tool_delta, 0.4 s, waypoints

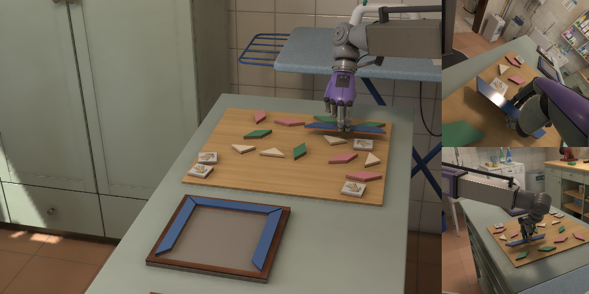R 292 770 1508, 0 100 0, -28 0 -96, 20, tips 15 30 122, 23 66 123, 7 65 123, -8 28 67, -16 30 59. Base. Camera 814, -2 48 88, 100 4 0

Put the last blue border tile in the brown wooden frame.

R471583483498500500485t501515495i499493498m499491496r500500496l500501499 B500500500
